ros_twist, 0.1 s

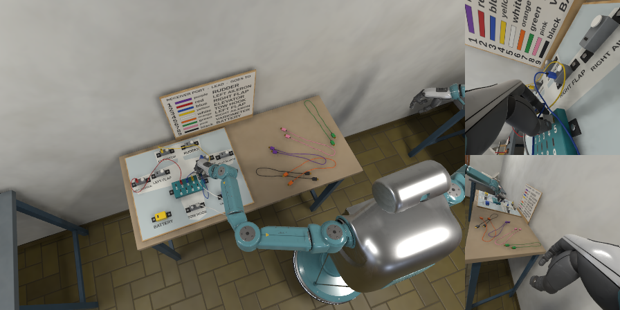R 471 -390 243, -4 31 -95, 75 63 18, 15, tips 15 26 124, 15 68 125, 6 44 74. L 574 625 58, -1 48 -88, -94 -31 -16, 4, tips 9 -30 124, 16 -54 126, 6 -45 63. Base. Camera 25 622 1356, 41 -13 -90, -33 -94 -2

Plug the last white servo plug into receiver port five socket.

right_twist: {linear: {x: 0.000, y: 0.000, z: 0.000}, angular: {x: 0.00, y: 0.00, z: 0.00}}
right_gripper: {position: 0.015}
right_thumb: {thumb_x: 0.000, thumb_y: 0.000, thumb_z: 0.000}
right_index: {index_x: 0.000, index_y: 0.000, index_z: 0.000}
right_middle: {middle_x: 0.000, middle_y: 0.000, middle_z: 0.000}
left_twist: {linear: {x: -0.004, y: 0.001, z: -0.006}, angular: {x: -0.03, y: 0.07, z: -0.44}}
left_gripper: {position: 0.000}
left_thumb: {thumb_x: 0.000, thumb_y: 0.000, thumb_z: 0.000}
left_index: {index_x: 0.000, index_y: 0.000, index_z: 0.000}
left_middle: {middle_x: 0.000, middle_y: 0.000, middle_z: 0.000}
cmd_vel: {linear: {x: 0.000, y: 0.000}, angular: {z: 0.00}}
